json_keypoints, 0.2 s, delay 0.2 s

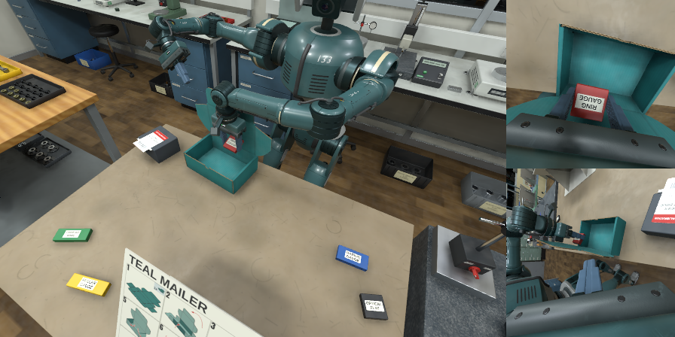R 374 -344 279, 16 76 -63, 44 -63 -64, 0. L 405 -85 138, -10 1 -100, 9 -100 -2, 55. Base. Camera 860 387 719, -53 -43 -74, -65 76 3
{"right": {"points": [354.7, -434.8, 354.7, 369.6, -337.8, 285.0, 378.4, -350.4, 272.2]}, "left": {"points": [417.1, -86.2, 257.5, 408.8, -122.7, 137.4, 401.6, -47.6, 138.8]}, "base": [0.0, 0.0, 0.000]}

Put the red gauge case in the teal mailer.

{"right": {"points": [354.6, -434.8, 354.7, 369.5, -337.8, 285.1, 378.3, -350.4, 272.3]}, "left": {"points": [416.4, -86.2, 200.4, 407.9, -121.7, 80.3, 400.9, -48.6, 81.6]}}
